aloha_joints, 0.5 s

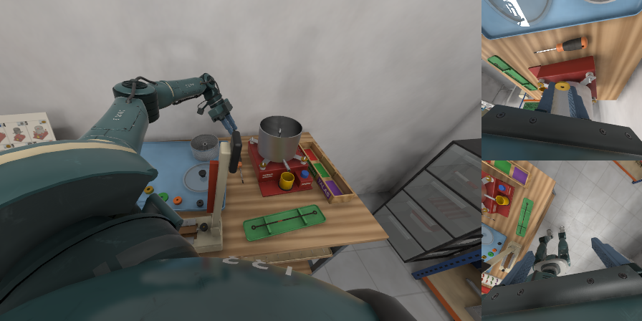R joints 157 35 -121 89 -39 105 -134, 369 -192 1387, 0 0 -100, 0 -100 0, 110. L joints 90 58 -103 45 -48 80 89, 546 470 1040, 16 -50 -85, 95 31 0, 27. Torso joints 488. Base. Head 39 43. Camera 93 53 1421, 57 47 -68, 63 -77 0
[1.579, 1.020, -1.802, 0.788, -0.843, 1.403, 1.551, 0.24, 2.741, 0.603, -2.112, 1.558, -0.674, 1.830, -2.335, 1.00, 0.488, 0.000, 0.000, 0.000, 0.687, 0.747]

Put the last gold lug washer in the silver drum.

[1.603, 0.923, -1.918, 0.868, -0.909, 0.948, 2.253, 0.00, 2.740, 0.606, -2.114, 1.566, -0.676, 1.824, -2.333, 1.00, 0.490, 0.000, 0.000, 0.000, 0.688, 0.747]
